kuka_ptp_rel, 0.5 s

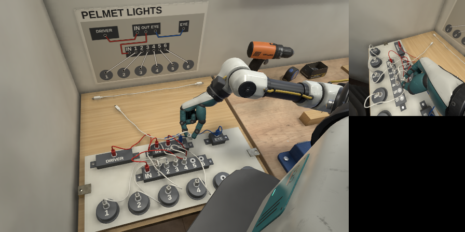R joints -17 59 138 70 -63 37, 313 -204 143, -31 49 -81, 94 26 -20, 2, tips 15 34 124, 16 56 125, 7 45 63, -10 43 56, -22 42 51. Torso joints 455. Base. Camera 112 157 677, 40 -54 -74, -78 -63 4

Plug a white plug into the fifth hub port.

PTP_REL {A1 -20.10, A2 8.79, A3 -3.73, A4 8.41, A5 35.74, A6 -11.02}
GRIP(0.0)
SET_base({forward 0.0, left 0.1, turn_left 0.04})
